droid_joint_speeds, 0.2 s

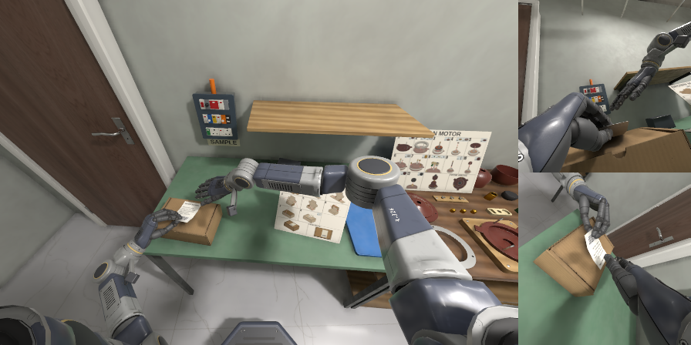R joints 3 84 -101 70 79 -38 -14, 539 140 132, 30 -5 -95, 16 99 0, 29, tips 55 104 74, 27 143 97, 4 153 101, -18 145 97, -40 120 88. L joints 54 10 -6 68 106 -88 -85, 469 303 108, 63 -69 -36, -47 3 -88, 0, tips 15 -40 124, 22 -50 125, 4 -51 126, -12 -52 120, -28 -49 110. Torso joints 585. Base. Head 0 43. Camera 116 1 672, 73 0 -68, 0 -100 0

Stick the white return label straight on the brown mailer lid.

[0.00, 0.00, 0.00, 0.01, -0.01, 0.00, 0.01, 0.69, 0.000, 0.000, 0.000, 0.000, 0.000, 0.000, 0.000, 0.000, 0.000, 0.000, 0.000, 0.000, 0.000, 0.000, 0.000, 0.00, 0.00, 0.00, 0.00, 0.00, 0.00, 0.00, 1.00, 0.000, 0.000, 0.000, 0.000, 0.000, 0.000, 0.000, 0.000, 0.000, 0.000, 0.000, 0.000, 0.000, 0.000, 0.000, 0.000, 0.000, 0.000, 0.00, 0.00, 0.00]
